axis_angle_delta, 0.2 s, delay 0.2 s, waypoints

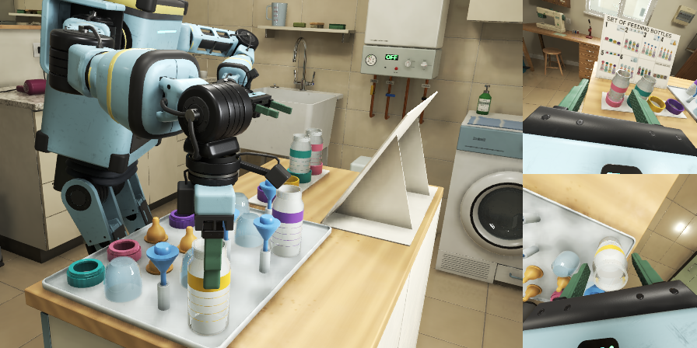R 396 -738 102, -2 -1 -100, 26 -97 1, 75. L 437 117 161, 89 -42 -18, -43 -90 -1, 74. Base. Camera 509 -1300 416, -8 95 -31, 99 10 5

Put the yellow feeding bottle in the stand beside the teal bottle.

right position: -0.1 0.0 -0.9; rotation: 0.07 -0.62 -0.78 0.3
left position: 0.0 0.0 0.0; rotation: -0.99 0.13 -0.09 0.5
base: 0.0 0.0 0.0
